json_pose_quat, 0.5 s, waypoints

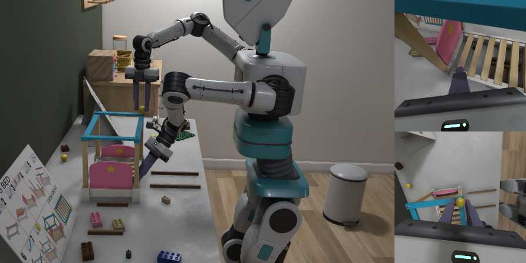R 502 -179 275, 0 0 -100, -97 24 0, 32. L 498 58 67, 55 28 -79, 46 -89 0, 0. Base. Camera 350 1504 772, -4 -94 -33, -100 3 6
{"right": {"position": [0.502, -0.179, 0.275], "rotation": [0.000, -0.617, 0.787, 0.001], "gripper": 0.032}, "left": {"position": [0.498, 0.058, 0.067], "rotation": [0.076, -0.918, -0.224, -0.319], "gripper": 0.000}, "base": [0.000, 0.000, 0.000]}

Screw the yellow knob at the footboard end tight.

{"right": {"position": [0.502, -0.179, 0.276], "rotation": [0.002, -0.779, 0.627, 0.001], "gripper": 0.035}, "left": {"position": [0.498, 0.058, 0.063], "rotation": [0.075, -0.919, -0.225, -0.316]}}
